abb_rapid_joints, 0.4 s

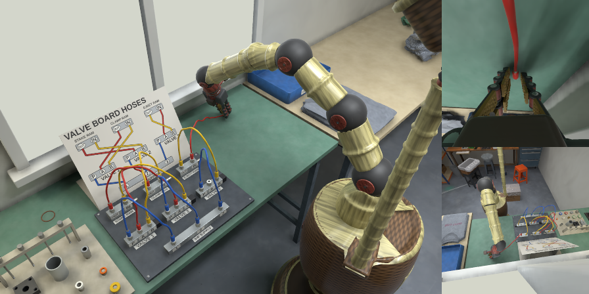R joints 7 37 13 77 -33 55 -76, 717 -208 33, -1 -45 -90, 100 -3 0, 22. Torso joints 70. Base. Camera 23 892 1049, 39 -61 -69, -84 -54 -1
MoveAbsJ [7.1,36.6,12.6,76.8,-32.5,55.5,-76.2], vmax, fine, tool0;
g_MoveTo 21.9;
Set_torso [69.8];
Set_base [0.0,0.0,0.0];

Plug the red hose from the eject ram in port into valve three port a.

MoveAbsJ [7.3,37.0,12.8,76.7,-32.7,55.0,-76.1], vmax, fine, tool0;
g_MoveTo 0.0;
